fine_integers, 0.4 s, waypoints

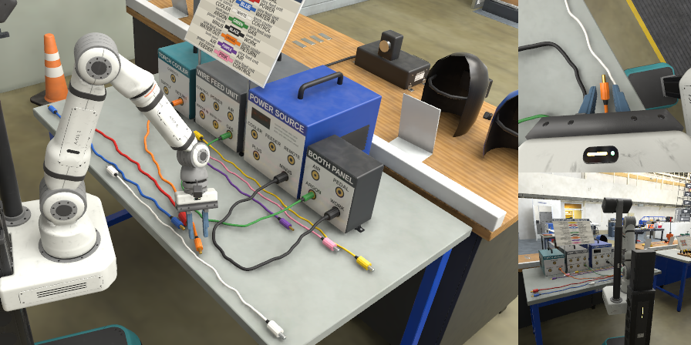R 395 -112 53, -4 -39 -92, -99 10 0, 29. Base. Camera 35 -1289 1162, 33 74 -59, 93 -36 7
39511,-11189,5296,18855,-20892,3912,2914,0,0,0

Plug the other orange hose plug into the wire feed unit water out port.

39540,-11224,1526,18980,-20797,3946,2914,-2,1,1
